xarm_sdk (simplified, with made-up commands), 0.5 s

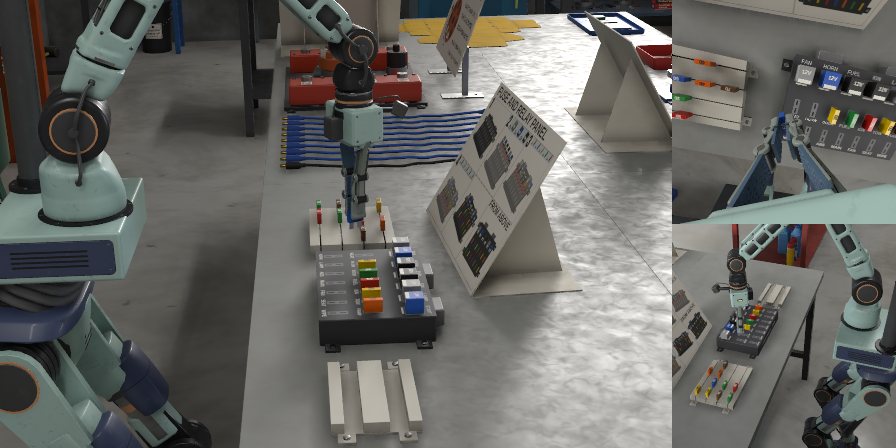R 468 120 928, -1 0 -100, 45 -89 0, 8. Base. Camera 387 -1618 1558, 2 93 -36, 100 -4 -3
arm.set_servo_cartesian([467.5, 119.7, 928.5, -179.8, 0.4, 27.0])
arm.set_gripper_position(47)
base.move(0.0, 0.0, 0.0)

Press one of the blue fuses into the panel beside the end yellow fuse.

arm.set_servo_cartesian([485.7, 69.1, 909.7, -180.0, 0.5, 5.2])
arm.set_gripper_position(0)
